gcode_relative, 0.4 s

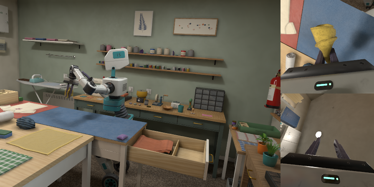R 504 -107 499, 49 57 66, -85 12 52, 60. L 353 418 337, 19 9 -98, -89 -41 -21, 17. Base. Camera -603 2052 724, 17 -97 -17, -98 -19 8

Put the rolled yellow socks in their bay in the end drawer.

T2 G91 G1 X0.0 Y0.0 Z0.0 A0.0 B0.0 C0.0 S12.4
M100 (base) -15.9 0.0 0.0
